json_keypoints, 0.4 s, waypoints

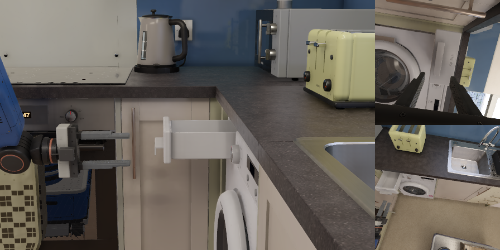R 894 -449 658, 9 -100 1, 0 1 100, 60. Camera -372 -662 997, 98 4 -21, 4 -100 0
{"arm": {"points": [882.6, -329.6, 656.8, 893.8, -449.5, 618.1, 893.8, -448.7, 697.8]}}

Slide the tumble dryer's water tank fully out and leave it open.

{"arm": {"points": [883.5, -326.2, 656.4, 893.6, -446.0, 617.3, 893.5, -445.5, 697.0]}}
